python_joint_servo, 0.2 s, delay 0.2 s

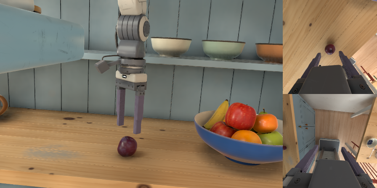R joints -32 15 105 0 61 32, 609 24 371, 0 0 -100, 0 -100 0, 80. L joints 71 49 119 0 12 -27, 400 530 87, 0 0 -100, 70 -72 0, 62. Torso joints 897. Camera 472 -79 295, -7 98 -20, 99 8 6
right.servo_j([-0.566, 0.257, 1.827, 0.000, 1.057, 0.566])
right.gripper.move(0.080)
left.servo_j([1.235, 0.850, 2.080, -0.004, 0.214, -0.463])
left.gripper.move(0.062)
torso.move(0.897)

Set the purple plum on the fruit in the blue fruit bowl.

left.servo_j([1.235, 0.992, 2.031, -0.014, 0.115, -0.453])
left.gripper.move(0.057)
